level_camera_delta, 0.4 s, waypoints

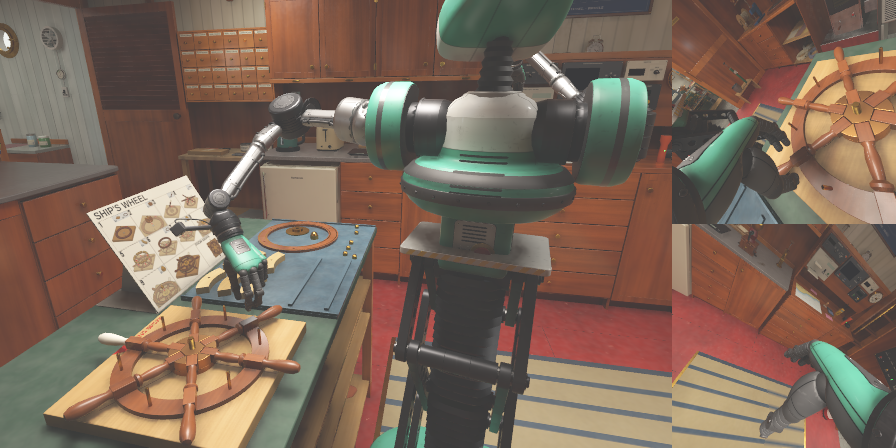R 549 86 1367, 0 100 0, 43 0 91, 96, tips 15 -12 123, 21 106 124, 4 106 125, -13 107 122, -28 104 102. L -211 452 777, 2 100 0, -68 2 73, 42, tips 15 -18 124, 24 -76 126, 6 -75 125, -10 -40 66, -21 -39 60. Base. Camera 558, -1 34 94, 100 2 0

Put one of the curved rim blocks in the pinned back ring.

R500501501 L470486591500557500501t500501500i500500500m500500500r500501500l500500500
